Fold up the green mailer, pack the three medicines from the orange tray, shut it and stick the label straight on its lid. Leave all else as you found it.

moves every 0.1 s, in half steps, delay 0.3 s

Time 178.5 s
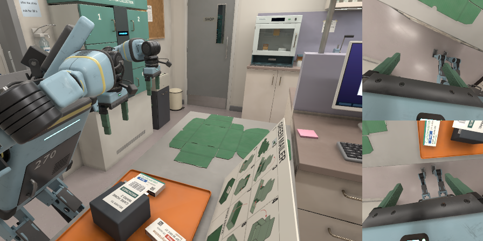C523 R443579423500600501475501403110e424537348 L465577524501600500475500403110e399537562

hold
R500494500e506508500 L500494500
R498480499e516514504 L498478499e504494506
R497462501e519508507 L497462501501500498500e505484508
R499450502499500497500e515496512 L499450502e504470508
R499444502e510486512 L500444500e503458503
R500450500e505482510 L500450500e504456501
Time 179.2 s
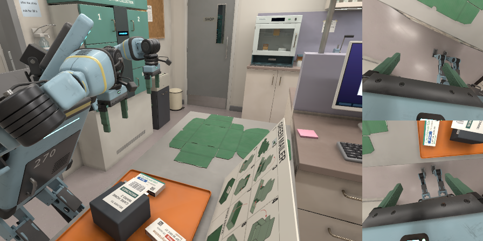C523 R443576423500600501475501403110e426538348 L465574524501600500475500403110e399537562

R501458498e504484508 L500458500e501458503
R501472498499500502500e504490506 L503470499e503462503
R502488501e506504507 L503486499499500502500e505476504
R502502501501500503500e506512502 L503500499
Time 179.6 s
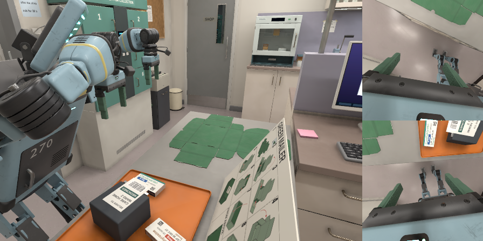C523 R443565423501600500475501403110e428536351 L464563524502600500475501403110e400528563

Re504510501
hold
hold
R500496500
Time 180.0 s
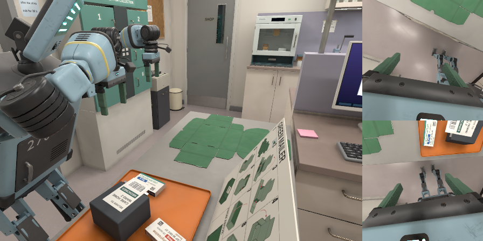C523 R443563423499600501475501403110e429536352 L465560524500600500475500403110e401523564

B500501500
L500500500 B501503500
B501506499
B502509498
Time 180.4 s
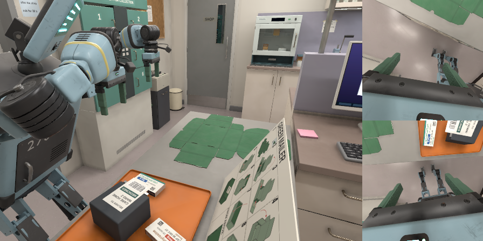C523 R443562423500600501475501403110e429536352 L465560524501600500475500403110e401523564

B502512498
B503514498
B503517497
B504520496
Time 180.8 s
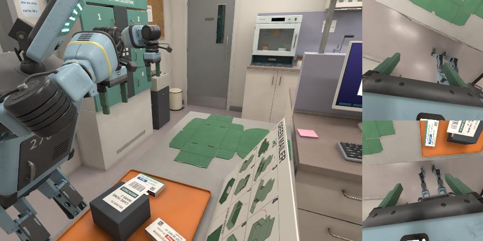C523 R444562425500600501475501403110e430536354 L466560526501600500475500403110e402523566

B504522496
B504525496
B505527496
B506529496
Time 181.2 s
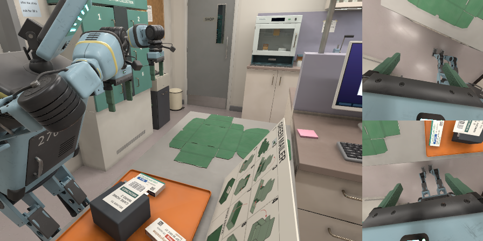C523 R447562431500600501474501404110e432536359 L471560532501600500474500403110e407523572

B506530495
B506532494
B506534494
B507536494
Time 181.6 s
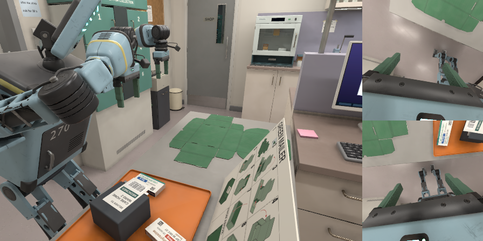C523 R453562441500600501473501404110e436536369 L477560542501600500473500404110e413523582

B507537494
B507538494
B507539494
B508540493
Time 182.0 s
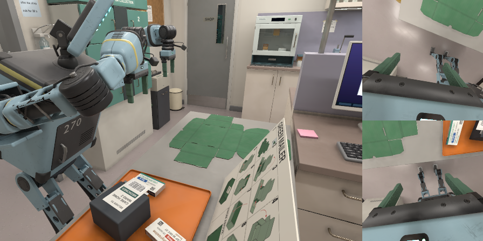C523 R459562453500600501471501404110e441536381 L485560553501600500471500404110e422523594

B508540493
B508541493
B508540494
B508540494
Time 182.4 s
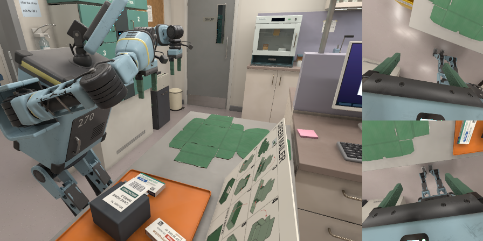C523 R467562466500600501469501405110e448536394 L495560566501600500469500405110e432523608

B507540494
B507540493
B507539493
B507537494
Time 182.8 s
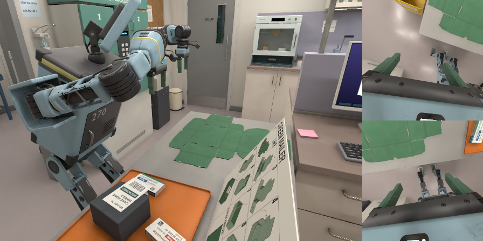C523 R475562480500600501467501406110e455536408 L505560579501600500467500405110e444523622

B507536494
B507535494
B507534494
B506532495
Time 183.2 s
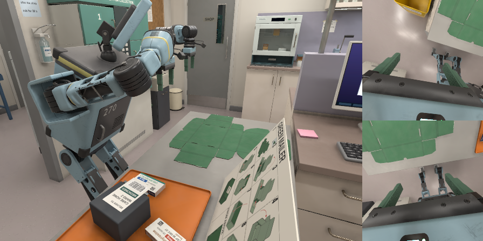C523 R483562493500600501465501406110e461536422 L515560591501600500466500406110e454523636

B506531495
B505528495
B505526496
B504524496
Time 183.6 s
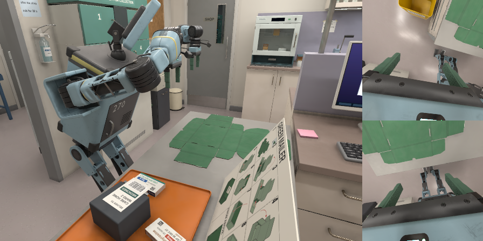C523 R491562504500600501464501407110e468536433 L524560602501600500464500407110e464523647

B504522496
B504519497
B503516498
B503513498
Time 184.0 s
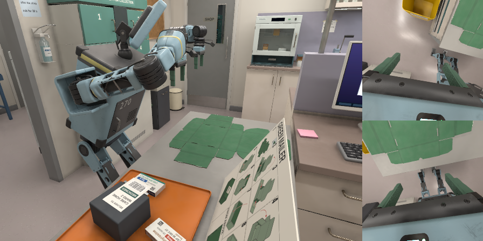C523 R496562512500600501463501407110e473536443 L531560610501600500463500407110e472523656

B502511498
B501508498
B501505499
hold
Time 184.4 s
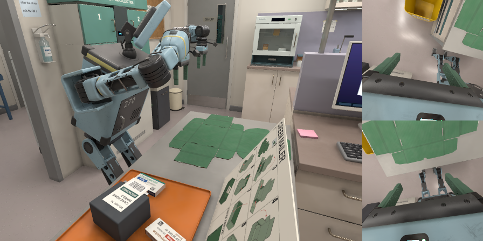C523 R500562517500600501462501408110e476536448 L535560614501600500462500407110e477523662

hold
hold
hold
hold
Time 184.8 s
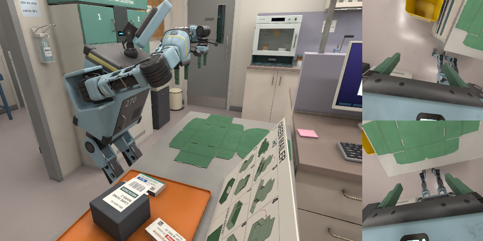C523 R501562518500600501462501408110e477536450 L537560616501600500462500408110e479523664

hold
hold
hold
hold
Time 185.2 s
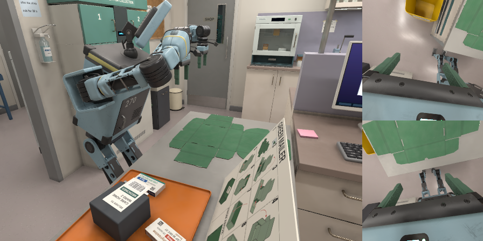C523 R501562518500600501462501408110e477536450 L537560615501600500462500408110e479523664

L499504502498498499500
L500508504497496501500
L501514509495494502500
L500520511493492502500
L501524509493490502500e497528514
L500530506492490504500e497530514
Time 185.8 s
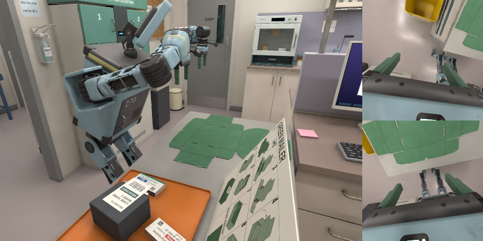C523 R501562518500600501462501408110e477536450 L537561616500600498464499407110e479524665

L500536504490490505500e501538515
L501540503488488504500e502548518
L503544497487488506500e507552515
L502548488486490508500e513558511
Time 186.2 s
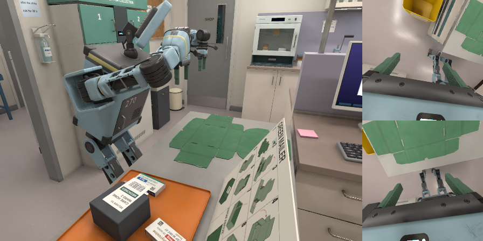C523 R501562518500600501462501408110e477536450 L537568618498600491472491405110e479533668

L504552478486492508500e519560507
L504552467486492508500e525564503
L505550459488494508500e531560497
L504550448490498509500e538558491
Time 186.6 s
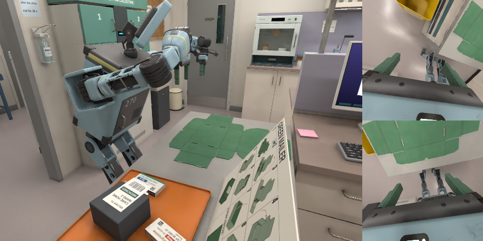C523 R501562518500600501462501408110e477536450 L537577616495598482479481404110e480542671

L504546437491500507500e542556484
L501542430492502505500e548554480
L499536423493506506500e553542473
L498530418498508506500e558528464
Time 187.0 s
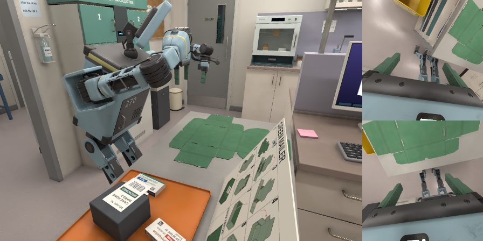C523 R501562518500600501462501408110e477536450 L538588606490596474483472405110e487555670

L497526409500510504500e563524457
L494520408502510501500e563520451
L490516417504510500500e556506453
L488512423508510496500e555496450
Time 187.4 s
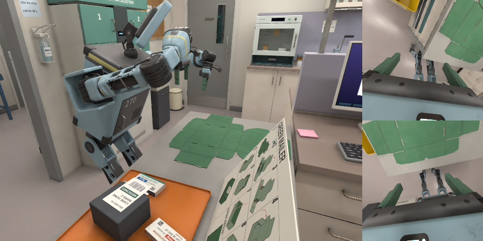C523 R501562518500600501462501408110e477536450 L538595590484594471481468407110e497564664

L486506429508510495500e551486449
L486504435511510493500e546480451
L487502444512510492500e542474451
L488502451512510492500e537472452
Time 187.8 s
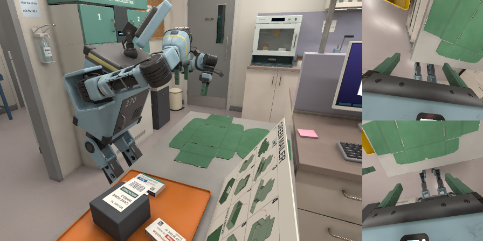C523 R501562518500600501462501408110e477536450 L536598572484596477473473407110e510566653

L488502457512508490500e531470456
L490500464512506490500e525468460
L492500471512506490500e521464461
L495500479510504491500e515468465
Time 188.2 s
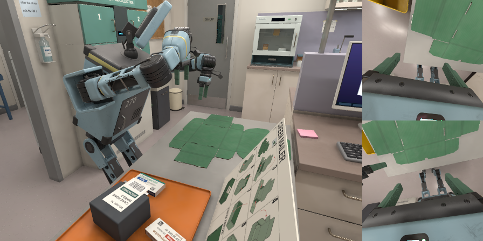C523 R501562518500600501462501408110e477536450 L533599560488598487465483408110e520561642

L496500483508502490500e511474476
L498500489507502492500e508474478
L498500493507502494500e506482483
L500496494504502495500
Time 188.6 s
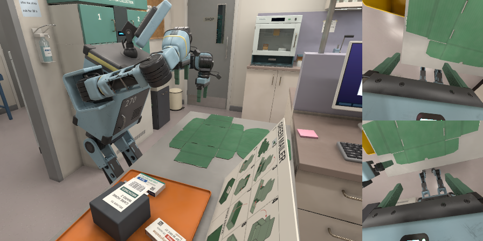C523 R501562518500600501462501408110e477536450 L532599555495600495461494408110e524554634

L499502497
hold
hold
hold
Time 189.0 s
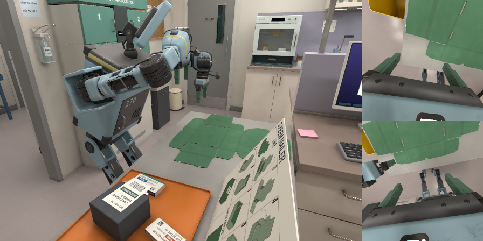C523 R501562518500600501462501408110e477536450 L531599553500600500460500408110e526550630

hold
R504500501501498498500
R509502503504496495500
R518504504505494491500e498498495
R521504506506492489500e496498492
R528502506507488486500e496498492
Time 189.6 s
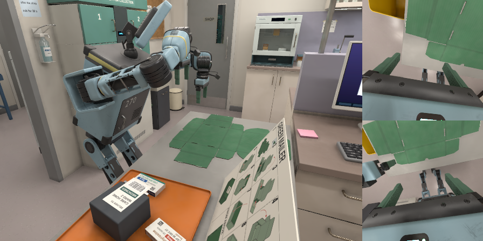C523 R501562518501600501462502407110e477536450 L531599553500600499460499408110e526550630

R533504508508486484500e496504488
R540500508510484480500e495498490
R544498508509482476500e494498487
R548496507509478471500e495502485 L498500499501500498500
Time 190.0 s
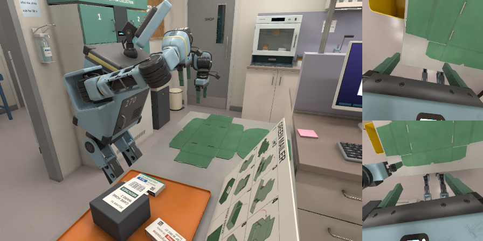C523 R507563520509599507470510405110e476536448 L531599553500600499460499408110e526550630

R555494508507474469500e494504483 L498502499
R562488506507472464500e492500482
R564484505505470459500e491506478
R565478503502468456500e491506478
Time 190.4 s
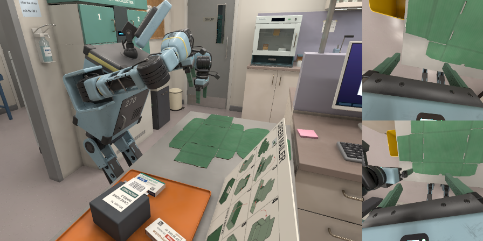C523 R516562522526595516487520403110e475537446 L531599553500600500460500408110e526549630

R566470501497464450500e489502477
R564464500492462446500e488504474
R563460498487462442500e488504474
R558452498483460438500e486504474
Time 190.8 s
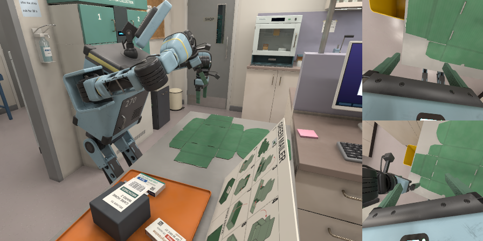C523 R530558523548583527516522404110e474537442 L531598553500600500460500408110e526549630

R553446496478460434500e485502471
R546442496472460432500e485504471 L500500500
R535436498465460427500e483504470
R524438498460460423500e483506470
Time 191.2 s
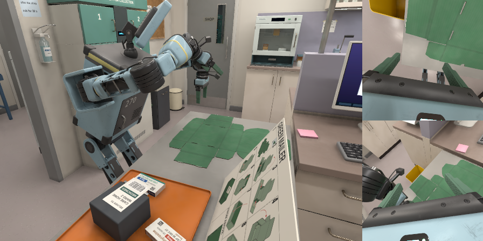C523 R543549523571560537549497413110e471538436 L531599553500600500460500408110e526549630

R513438500457462422500
R499440502451462420500
R485442505449464415500
R471448510444464411500
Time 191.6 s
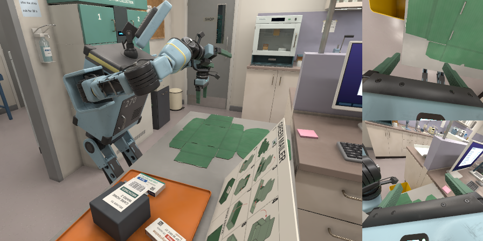C523 R550536522583528549556446437110e467539431 L531599553500600500460500408110e526550630

R456458516442466408500
R440468518443466406500
R426486521442464408500
R416500524442464410500
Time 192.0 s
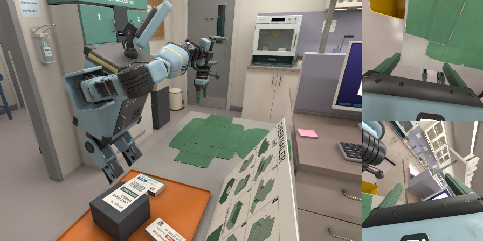C523 R546524524575498566516404479110e463540425 L531599553500600500460500408110e526550630

R411520522443464413500
R408540517444462415500
R409560509445462420500
R413578499443462423500
